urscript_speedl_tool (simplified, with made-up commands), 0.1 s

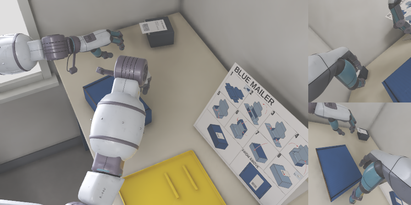R -68 987 822, -9 99 -11, 34 14 93, 105, tips 21 -11 153, 30 115 155, 6 115 155. L -157 987 1076, 44 80 42, -76 58 -31, 34, tips 21 -29 153, 30 -83 155, 6 -84 154. Base. Camera 1141, 0 77 63, 100 0 0

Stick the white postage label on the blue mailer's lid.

right: speedl(in_tool([-0.001, 0.009, -0.010, 0.06, -0.10, -0.02]), a=5)
right: rq_move(67)
right: set_thumb([0.001, 0.021, -0.004])
right: set_index([0.000, -0.033, 0.001])
right: set_middle([0.000, -0.033, 0.000])
left: speedl(in_tool([-0.168, -0.102, 0.124, 0.41, -0.11, 0.10]), a=5)
left: rq_move(192)
left: set_thumb([-0.004, 0.025, 0.006])
left: set_index([0.000, -0.028, 0.013])
left: set_middle([0.000, -0.016, 0.004])
set_base([0.000, 0.000, 0.00])
